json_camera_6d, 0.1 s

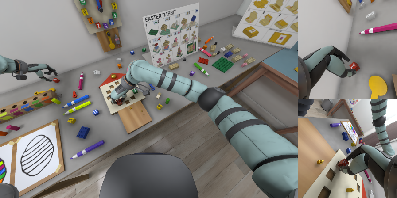R -149 12 490, -22 43 88, -85 36 -39, 9, tips 14 24 104, 13 53 105, 6 38 52. L -556 -125 574, 0 50 87, -33 82 -47, 18, tips 13 -18 104, 13 -61 106, 5 -36 63. Base. Head 0 45. Camera 1235, 0 -50 -87
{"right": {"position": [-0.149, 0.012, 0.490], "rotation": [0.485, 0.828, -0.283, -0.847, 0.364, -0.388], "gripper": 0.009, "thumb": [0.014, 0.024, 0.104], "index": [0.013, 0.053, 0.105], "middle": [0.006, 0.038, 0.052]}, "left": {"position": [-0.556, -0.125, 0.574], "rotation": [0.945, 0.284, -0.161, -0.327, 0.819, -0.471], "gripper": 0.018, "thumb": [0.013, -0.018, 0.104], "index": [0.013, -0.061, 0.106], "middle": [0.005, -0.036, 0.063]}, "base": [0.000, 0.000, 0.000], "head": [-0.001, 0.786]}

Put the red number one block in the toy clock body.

{"right": {"position": [-0.149, 0.012, 0.490], "rotation": [0.485, 0.827, -0.283, -0.847, 0.364, -0.387], "gripper": 0.000, "thumb": [0.015, 0.034, 0.101], "index": [0.014, 0.044, 0.102], "middle": [0.006, 0.038, 0.053]}, "left": {"position": [-0.556, -0.118, 0.585], "rotation": [0.945, 0.286, -0.160, -0.327, 0.821, -0.467], "gripper": 0.017, "thumb": [0.013, -0.019, 0.104], "index": [0.013, -0.059, 0.106], "middle": [0.005, -0.037, 0.063]}, "base": [0.000, 0.000, 0.000], "head": [-0.003, 0.786]}
